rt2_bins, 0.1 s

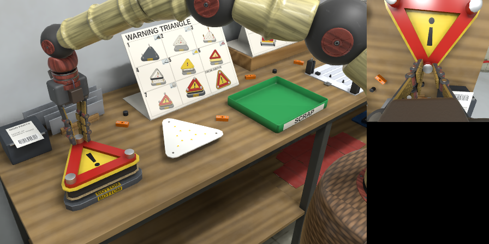R 727 413 98, 0 0 -100, -11 99 0, 24. Base. Camera -140 688 709, 67 -50 -55, -60 -80 -1

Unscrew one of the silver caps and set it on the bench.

0 128 128 128 128 128 95 180 128 128 128
